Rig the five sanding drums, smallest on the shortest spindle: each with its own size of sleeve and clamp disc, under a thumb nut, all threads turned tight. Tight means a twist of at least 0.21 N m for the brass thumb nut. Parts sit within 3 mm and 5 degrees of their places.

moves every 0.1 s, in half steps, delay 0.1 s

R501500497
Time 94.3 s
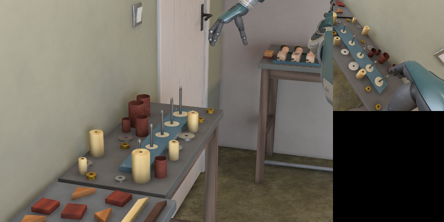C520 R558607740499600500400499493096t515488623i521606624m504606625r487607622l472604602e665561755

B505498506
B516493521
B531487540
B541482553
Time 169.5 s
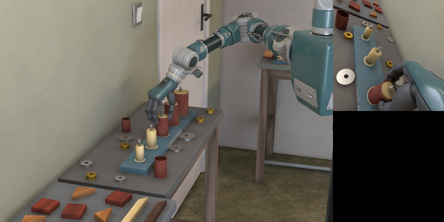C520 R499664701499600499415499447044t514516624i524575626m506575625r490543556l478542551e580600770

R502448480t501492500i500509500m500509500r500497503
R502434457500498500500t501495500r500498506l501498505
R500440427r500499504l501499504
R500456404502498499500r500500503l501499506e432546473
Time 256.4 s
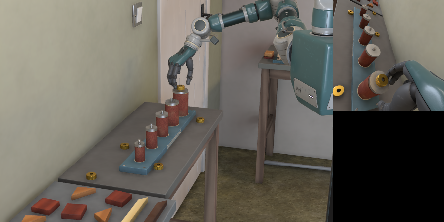C520 R518652763500600500419500441048t516517624i524584626m506575625r490540566l478539559e616580771

R549500492i500486498
R545498470i501487498e527484491
R532500457i502493499e516484492
R519500458i501502501
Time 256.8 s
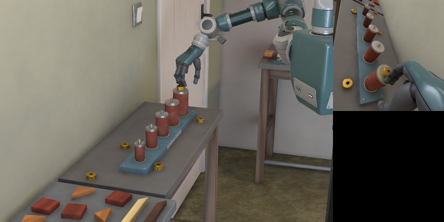C520 R527652762500600501419500442040t516517624i522570624m505574625r490540566l478539559e623576769

R507504454i501506501m501503501
R493504453i501506501m502506502
R472504461m502507502
R455504480m501508502
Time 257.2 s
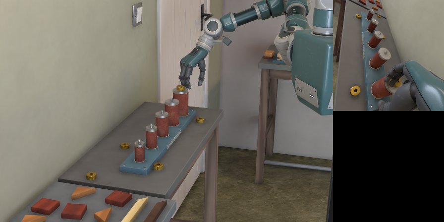C520 R528652753500600501419500441042t516517624i524575625m506574625r490540566l478539559e621574768

R451502516m500503500
R458498546i500501500m499500500
R475498552m499497499
R493498542i499499500
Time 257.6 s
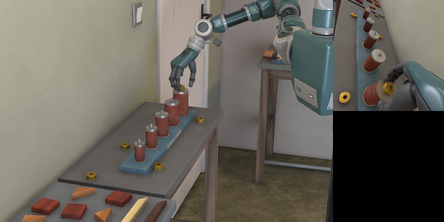C520 R518652757500600500419500441046t516517624i525579625m507578626r490540566l478539559e614579771

R507498531m500498500
R513498525i498492500
R504498519i499491500
R490500511i500490500
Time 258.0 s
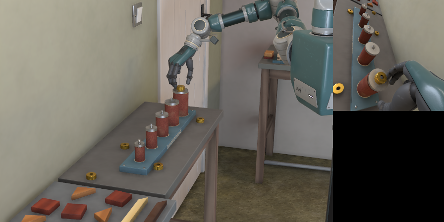C520 R518652764500600500419500441046t516517624i523580626m506576625r490540566l478539559e614580771

R479500489i500494500
R479500466i501500500
R497498445i501503500
R517498439
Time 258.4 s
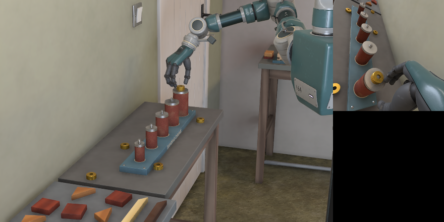C520 R514653761500600500419501441042t516517624i523573626m506576625r490540566l478539559e611580771

R520498455i500502500
hold
hold
hold
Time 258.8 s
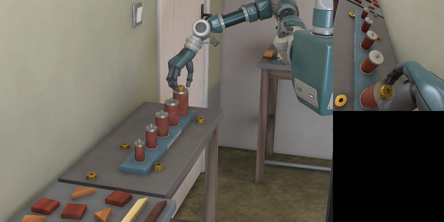C520 R517652754500600501419500441043t516517624i524575626m506576625r490540566l478539559e613578771

R505500516
R508498533
R505498539
R501498537
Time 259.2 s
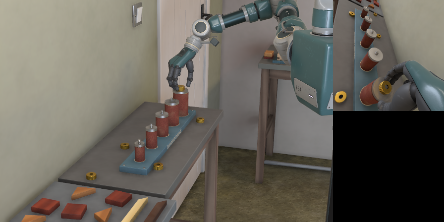C520 R517652758500600500419500441045t516517624i524579626m506576625r490540566l478539559e614579771

R499500533i499494499
R498500527i499492499
R488498503i499491499
R480498475i500497500
